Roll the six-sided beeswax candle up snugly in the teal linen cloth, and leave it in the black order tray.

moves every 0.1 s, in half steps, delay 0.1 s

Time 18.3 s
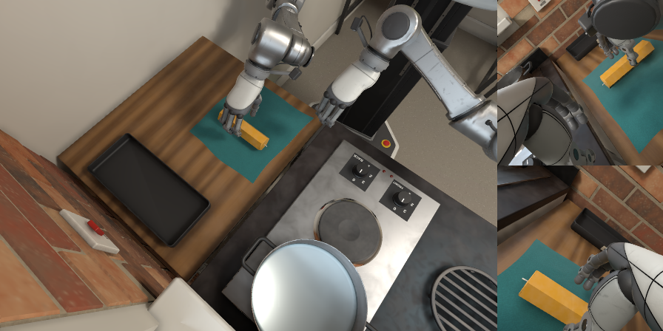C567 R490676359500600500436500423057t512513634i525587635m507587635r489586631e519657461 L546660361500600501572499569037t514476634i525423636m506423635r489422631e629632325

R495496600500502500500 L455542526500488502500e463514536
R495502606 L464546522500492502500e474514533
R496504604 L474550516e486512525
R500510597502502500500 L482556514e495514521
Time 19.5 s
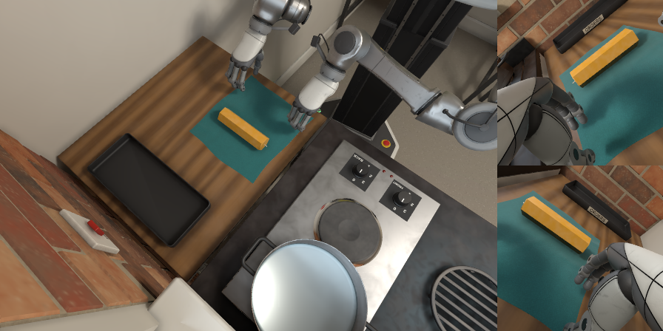C567 R491681402500600500435500424056t513514634i525587635m507587635r489588631e535649502 L530682369500600500566500575037t514476634i525423636m506423635r489422631e620638337

R504504501t500502500i500498500m500498500r500498500 L504504501
R504510501t501505500i500495500m500495500r500495500e500500502 L504510501
R504512501e501500502 L504514501
R502512500t501504500i500495500m500495500r500495500e504500501 L502514500
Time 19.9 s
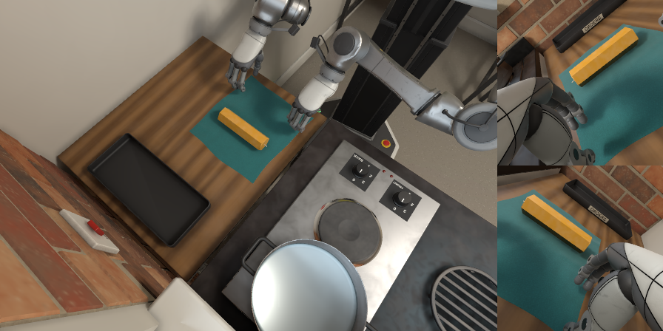C567 R492682402500600500435500424055t513515634i525586635m507586635r489587631e536649503 L531683369500600500566500575037t514476634i525423636m506423635r489422631e620638337

R502512500t501504500i500495500m500495500r500495500e504502499 L502512500
R502510500i500495500m500495500e504502499 L502508500
R502508500t500503500m500497500r500497500e504502501 L504508501
R504508501t500501500i499499500m500499500e502502500 L504508501
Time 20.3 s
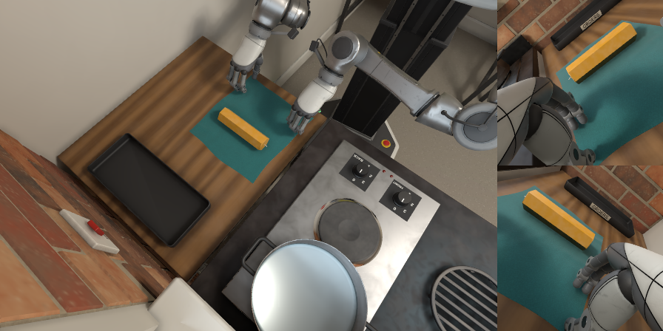C567 R491685402500600500435500424041t514521634i525579635m507579635r489579631e537649503 L530686369500600500566500575037t514476634i525423636m506423635r489422631e621639338

Rt500506499i499496499m500498499e500502500
R502500500t500501500i499500500m500500501 Lm500499500
Rt500502500i500498500m500499500r500497500
Rt500499501i501502501m500501501r499500500
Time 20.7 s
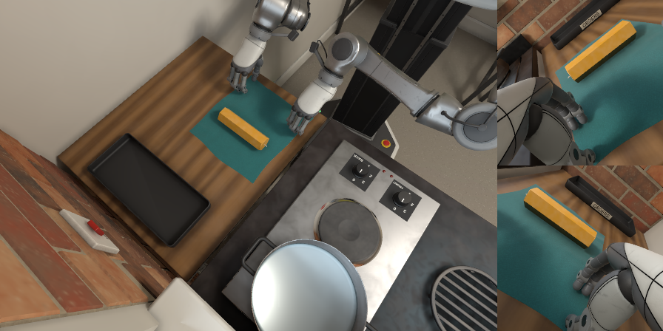C567 R492687402500600500435500424035t514525633i524575635m506577635r489578631e537649503 L531687369500600499566501575037t514476634i525422636m506423635r489422631e621639338

Ri501500500m500499500r500499500 L502502500t500499500i500502500m500501500r500502500
R500500498t500503500i500496500m500495500r500496500 L500504498t501496500i500505500m500504500r500505500
R499504496t501505500i500495500 L499506496i500505500
R497504495m500495500r500495500 L497506495i500505500m500504500r500505500
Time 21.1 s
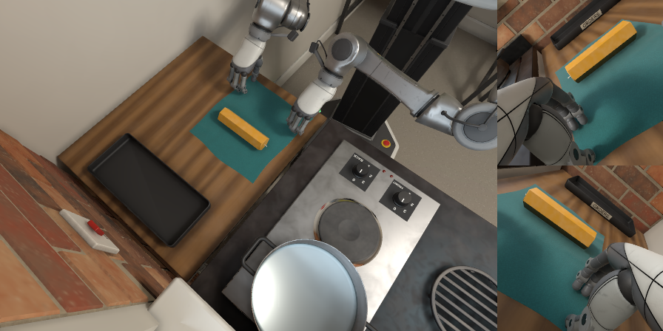C567 R491687401500600500435500424033t514525634i525574635m506574635r489575631e537649502 L530687369499600499566501575034t514475634i525425636m506425635r489425631e621639338

R497504495i500495500m500495500r500495500 L497506495t501496500i500506500m500504500r500505500
R497504495t501504500i500495500m500495500r500495500 L497506495m500504500r500505500
R497504495i500495500m500495500r500495500 L497506495i500505500m500504500r500505500
R497504495t501504500i500495500m500495500r500495500 L499506496t501496500i500505500m500504500r500505500
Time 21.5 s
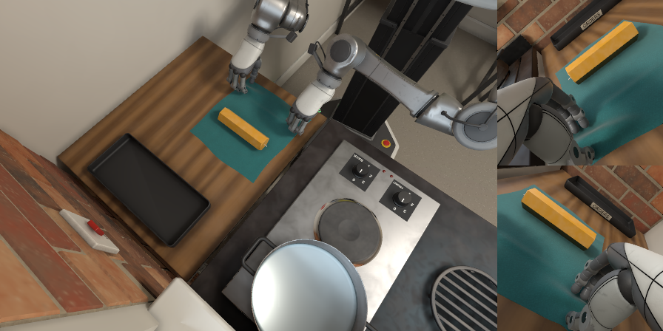C567 R491687400500600500435500424024t515528634i525569635m506569635r489569631e536650501 L529687368500600500566501575027t515473634i525430636m506429635r489430631e620639338

R497504495t501504500i500495500m500495500r500495500 L499506494t501495500i500505500m500504500r500505500
R499504496t501504500i500495500m500495500r500495500 L499506494i500505500m500504500r500505500
R499504496t501504500i500495500m500495500r500495500 L499506494t501495500i500505500m500504500r500505500
R499504496t501504500i500495500m500495500r500495500 L499506496t501494500i500505500m500504500r500505500
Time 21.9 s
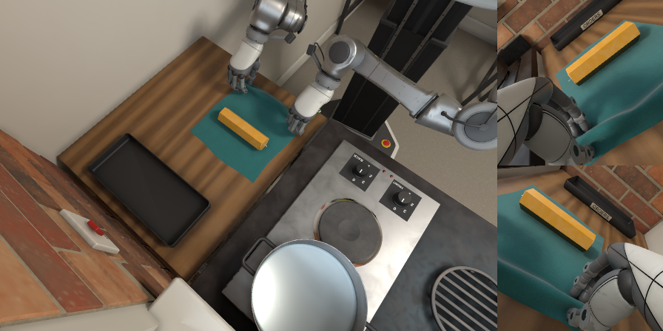C567 R490687399500600500435500424013t516533634i525562635m506562635r489563631e534650500 L528687367500600500566500575019t515470634i525437636m506434635r489437631e620638337

R497504495t501504500i500495500m500495500r500495500 L499506496t501494500i500505500m500504500r500505500
R497504495t501504500i500495500m500495500r500494500 L497506493t501493500i500506500m500504500r500505500
R497504495t501504500i500495500m500495500r500494500 L497506493t501492500i500506500m500504501r500505500
Rt501504500i500495499m500495500r500494500 Lt501492499i500506499m500504500r500505500
